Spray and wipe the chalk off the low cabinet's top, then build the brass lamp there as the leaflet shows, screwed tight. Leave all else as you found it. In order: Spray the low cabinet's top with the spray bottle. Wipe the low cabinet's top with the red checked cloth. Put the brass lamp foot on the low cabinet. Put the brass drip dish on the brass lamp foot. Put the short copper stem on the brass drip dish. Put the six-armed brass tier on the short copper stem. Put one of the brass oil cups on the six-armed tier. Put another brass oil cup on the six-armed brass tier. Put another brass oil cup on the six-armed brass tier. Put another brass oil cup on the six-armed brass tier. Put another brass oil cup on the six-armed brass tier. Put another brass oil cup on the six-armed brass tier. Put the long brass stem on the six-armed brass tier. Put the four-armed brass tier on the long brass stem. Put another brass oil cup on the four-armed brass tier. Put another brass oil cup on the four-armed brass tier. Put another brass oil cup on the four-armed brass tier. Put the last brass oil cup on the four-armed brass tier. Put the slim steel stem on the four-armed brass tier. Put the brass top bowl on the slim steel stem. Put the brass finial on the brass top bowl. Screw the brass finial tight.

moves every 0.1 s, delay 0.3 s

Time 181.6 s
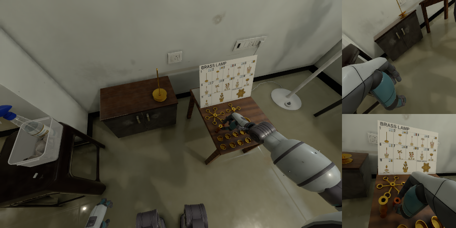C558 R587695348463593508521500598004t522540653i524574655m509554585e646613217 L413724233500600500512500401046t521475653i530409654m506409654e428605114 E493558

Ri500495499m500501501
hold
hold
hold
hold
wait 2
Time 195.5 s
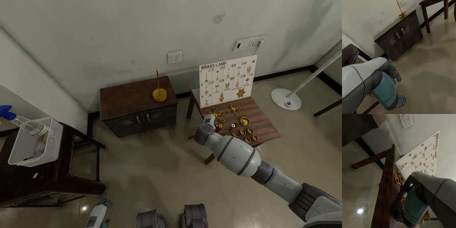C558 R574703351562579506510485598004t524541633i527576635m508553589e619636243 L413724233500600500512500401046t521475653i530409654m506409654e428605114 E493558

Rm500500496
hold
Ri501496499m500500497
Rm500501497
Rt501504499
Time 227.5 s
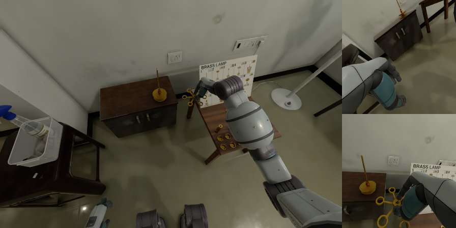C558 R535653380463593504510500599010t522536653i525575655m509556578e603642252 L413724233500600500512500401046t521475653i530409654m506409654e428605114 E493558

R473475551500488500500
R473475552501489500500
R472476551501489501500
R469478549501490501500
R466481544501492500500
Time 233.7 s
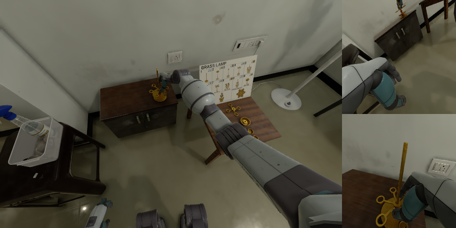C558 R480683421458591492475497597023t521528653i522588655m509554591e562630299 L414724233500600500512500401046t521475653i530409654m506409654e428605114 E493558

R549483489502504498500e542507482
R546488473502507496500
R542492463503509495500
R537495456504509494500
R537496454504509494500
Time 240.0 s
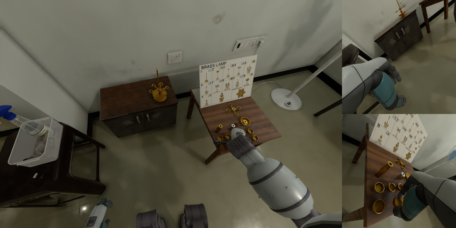C558 R593692317524596488545500590014t522534653i523582655m509554581e626630200 L413724233500600500512500401046t521475653i530409654m506409654e428605114 E493558

R447478522499488500500e482518539
R447479523500488500500e479518540
R447480522500488500500e478517540
R447480523500488500500e476515541
R447482524500488501500e473514542
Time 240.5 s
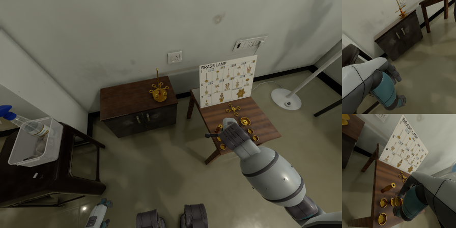C558 R575675325526596491531500595015t522534653i523582655m509556579e623635214 L413724233500600500512500401046t521475653i530409654m506409654e428605114 E493558

R448484527500488501500e470513542
R448487528500489501500e468512542
R449489530500489501500e467509543
R449491532500489501500e467507542
R450493534500490501500e466504541
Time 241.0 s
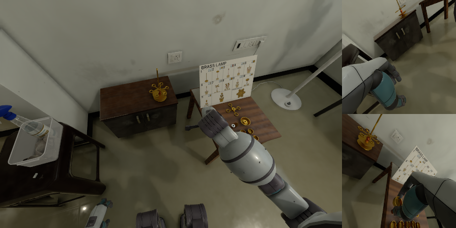C558 R549666338528596497511500599015t522534653i523582655m509556579e610642234 L413724233500600500512500401046t521475653i530409654m506409654e428605114 E493558

R451496535500490501500
R452499536501491501500
R453501538501491500500
R454503539501491500500
R455505540500491501500
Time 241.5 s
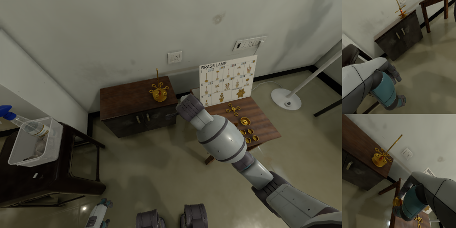C558 R524662354528596501493501600015t522534653i523582655m509556579e593645256 L413724233500600500512500401046t521475653i530409654m506409654e428605114 E493558

R455506540500492501500e469492534
R455506541501492501500
R456506542501492501500
R457507542501493502500e474482537
R461506545501494501500e480475542
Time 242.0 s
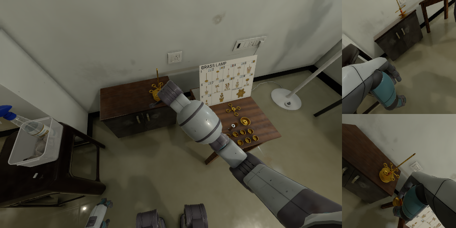C558 R501663374528596505478501598015t522534653i523582655m509556579e575643274 L413724233500600500512500401046t521475653i530409654m506409654e428605114 E493558

R466507548501495501500e477474540
R471507552500496501500e470477534
R474506555e465477531
R479505557e464473530
R481505557e464470529
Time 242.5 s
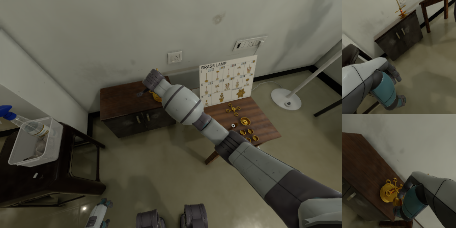C558 R480666396527596509467501594015t522534653i523582655m509556579e561633294 L413724233500600500512500401046t521475653i530409654m506409654e428606114 E493558

R484505550e467470525
R488504539
R493503524
R498502511
hold
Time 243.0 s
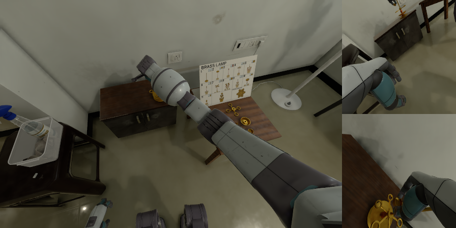C558 R469669423527596508466501594015t522534653i523582655m509556579e542618310 L413724232500600500512500401046t521475653i530409654m506409654e428605114 E493558

R502501500501500501500
hold
hold
hold
R500510500500500501500
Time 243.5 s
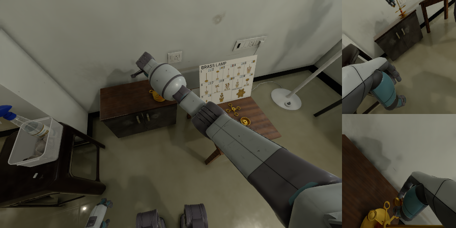C558 R467669430526596509465500594015t522534653i523582655m509556579e537614313 L413724233500600500512500401046t521475653i530409654m506409654e428605114 E493558

R500520500500500502500
R501527500500500502500
R500525500501500502500
R500520500
R499515500
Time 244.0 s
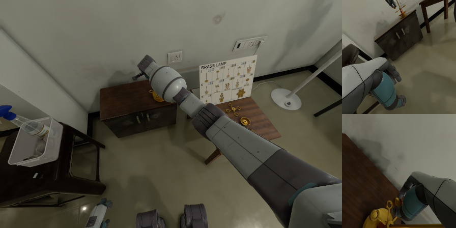C558 R468675429524597509465500594015t522534653i523582655m509556579e537615312 L413724233500600500512500401046t521475653i530409654m506409654e428605114 E493558

R500507500
R500503500
hold
hold
hold
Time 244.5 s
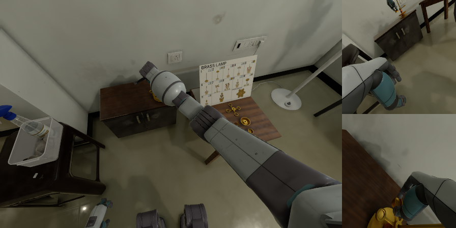C558 R467682429523597510465498594015t522534653i523582655m509556579e536616311 L414724233500600500512500401046t521475653i530409654m506409654e428605114 E493558

Rt500505499i501495499
Rt501500500i500499500
Rt500499500i500501500
Rt500499500
Rt500499500i500501500
Rt500499500i500501500
Rt500495500i499505500m500500501
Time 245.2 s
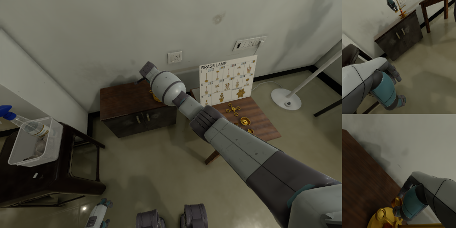C558 R467682430523597510466498594017t522533653i523583655m509556579e536617311 L413724233500600500512500401046t521475653i530409654m506409654e428605114 E493558

Rt500493500i499507500m500499506
Rm500500507
Rm500500507
Rm500500507
Rm499499506
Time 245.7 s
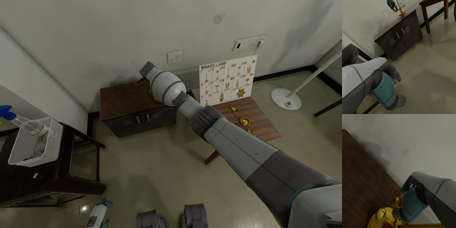C558 R468682430523597510466498594025t522527653i522589655m509556582e536617311 L413724233500600500512500401046t521475653i530409654m506409654e428605114 E493558

R500494500m499499505
R500484500m500500502
R503477492m500500502
R508477476
R513483460e536525481
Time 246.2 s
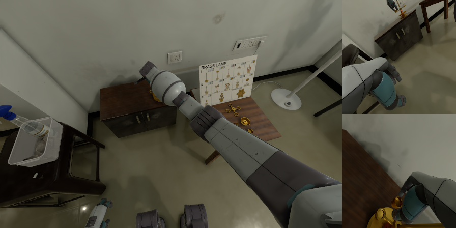C558 R468681429523597510466498594028t522525653i522591655m508555592e536617311 L413724233500600500512500401046t521475653i530409654m506409654e428605114 E493558

R517487451
R519490446
R521492445
R526492448499502499500
R534493453498505499500e536518472
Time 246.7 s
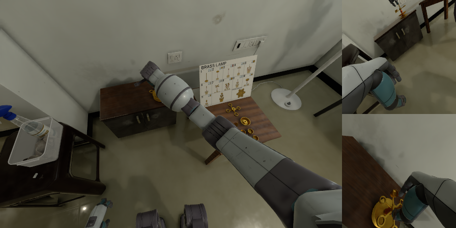C558 R473671414523597511465497594028t522525653i522591655m508555593e549625304 L413724233500600500512500401046t521475653i530409654m506409654e428605114 E493558

R542493461498508499500e536514475
R549493470499510499500e536510477
R552494475499511499500e534509477
R554494477499512499500e533507478
R555494478499513499500e532505478
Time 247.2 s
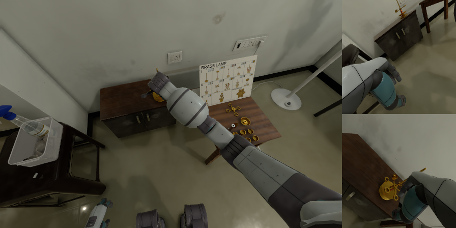C558 R489667391524597509472498596028t522525653i522591655m508555593e567636289 L413724233500600500512500401046t521475653i530409654m506409654e428605114 E493558

R555494478499513499500
R554495478499512499500
R554497478499512499500
R555498478499512499500e532500476
R556500478499512499500e534498475
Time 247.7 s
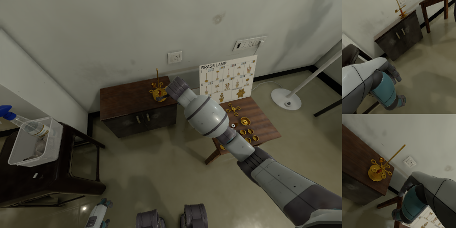C558 R515664379525597504492498600028t522525653i522591655m508555593e584640277 L413724233500600500512500401046t521475653i530409654m506409654e428605114 E493558

R556501478499511498500e533497474
R555503478499511499500e531496472
R554505478499511499500e531495471
R555507479499511499500e531494470
R555509479499511499500e529493469
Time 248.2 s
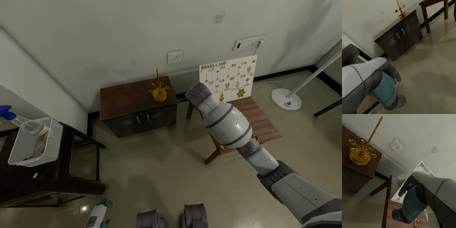C558 R542663368526597498511499599028t522525653i522591655m508555593e600640263 L413724233500600500512500401046t521475653i530409654m506409654e428605114 E493558

R554511479499511499500e528492468
R553513479500510499500e527491468
R553515479500510499500e527490467
R553515480499510500500e525489468
R552516480499510500500e523488468
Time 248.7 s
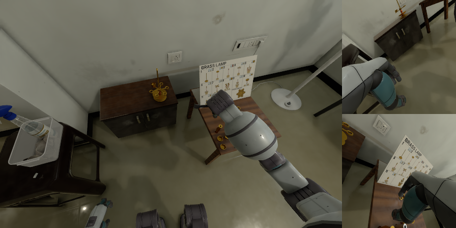C558 R569667357525596492530500596028t522525653i522591655m508555593e616637248 L413724233500600500512500401046t521475653i530409654m506409654e428605114 E493558

R552517480500509499500e521487468
R552518479500509499500e520487468
R551519480499508499500e518487470
R549522481499507500500e516487471
R542522484500505500500e513488475
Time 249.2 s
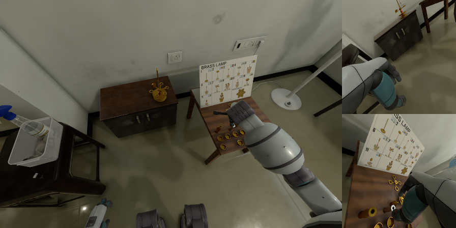C558 R595675346524596488545500589028t522525653i522591655m508555593e628631231 L413724233500600500512500401046t521475653i530409654m506409654e428605114 E493558

R530520488
R518513493500501499500
R507506497
hold
hold
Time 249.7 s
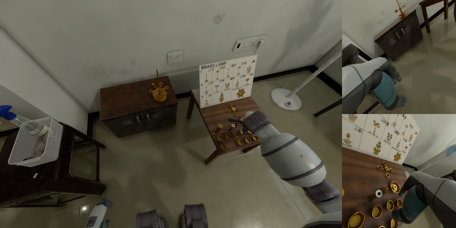C558 R615685338522596485553501585028t522525653i522591655m508555593e635625218 L413724233500600500512500401046t521475653i530409654m506409654e428605114 E493558

R500500500
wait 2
R500508500
R499516501
R499523501
R499523502
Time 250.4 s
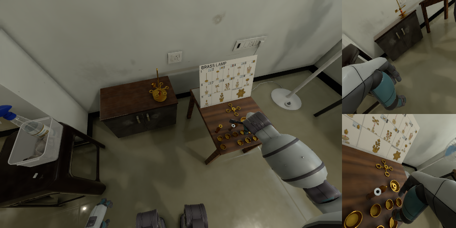C558 R617686337523596485553500585028t522525653i522591655m508555593e636625217 L413724233500600500512500401046t521475653i530409654m506409654e428605114 E493558

R500520501
R499515500
R500508500
hold
hold
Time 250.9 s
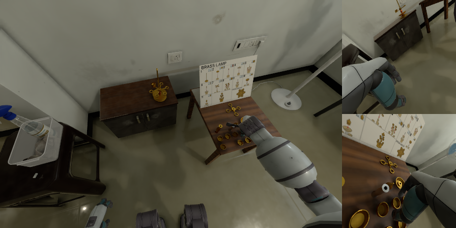C558 R616696338523596485553501585028t522525653i522591655m508555593e632628216 L413724233500600500512500401046t521475653i530409654m506409654e428605114 E493558

Rt500502500i501496500
Rt500505500i501493500
Rt500509500i501490500
Rt499511500i500493500
Rt499504500i500493500
Rt500500499i500496499
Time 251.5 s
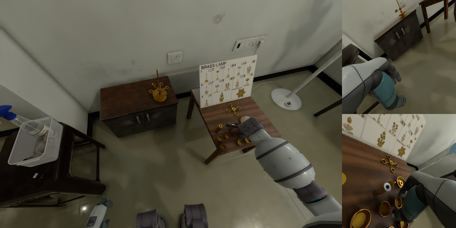C558 R616698338523596485553500585023t522528653i523587655m508555593e631628216 L413724233500600500512500401046t521475653i530409654m506409654e428605114 E493558

Rt501503499i501491498m500500498
Rt502509498i502489497m500499496
Rt501512497
Rt501513497i502489497m500500496
Rm500500496
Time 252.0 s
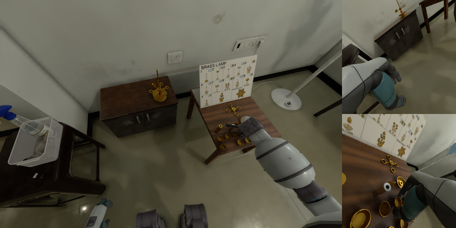C558 R616698338523596485553500585017t521531653i523581655m508555592e631628216 L413724233500600500512500401046t521475653i530409654m506409654e428605114 E493558

Rm500500496
Ri501488497m500500496
hold
R500494500m500500496e504496501
R500484500e508493501
